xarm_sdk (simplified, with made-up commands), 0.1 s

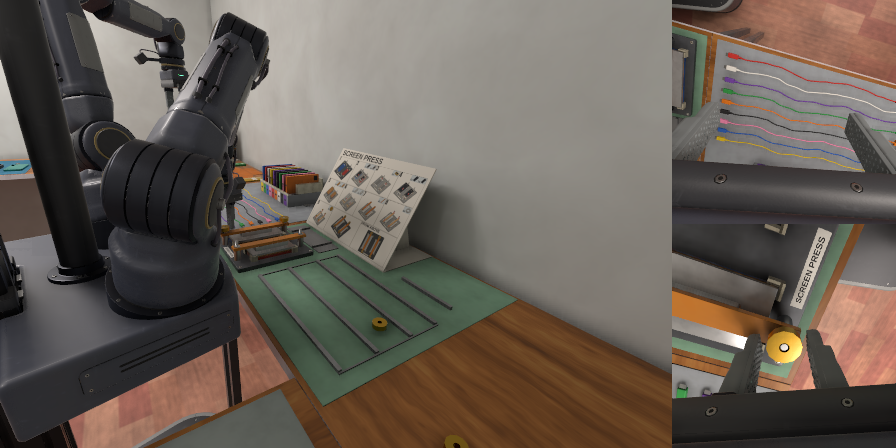R 313 205 67, 0 0 -100, -97 -23 0, 38. L 321 482 364, 0 0 -100, 0 100 0, 110. Base. Camera -60 -624 408, 66 66 -35, 72 -69 4
right.set_servo_cartesian([312.8, 205.5, 66.7, -180.0, -0.2, -76.5])
right.set_gripper_position(295)
left.set_servo_cartesian([320.7, 481.8, 364.5, -179.9, -0.1, -180.0])
left.set_gripper_position(850)
base.move(0.0, 0.0, 0.0)

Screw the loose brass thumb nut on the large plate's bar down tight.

right.set_servo_cartesian([312.3, 205.0, 67.0, -180.1, -0.2, -47.5])
left.set_servo_cartesian([320.7, 481.8, 364.5, -180.0, -0.1, -180.0])
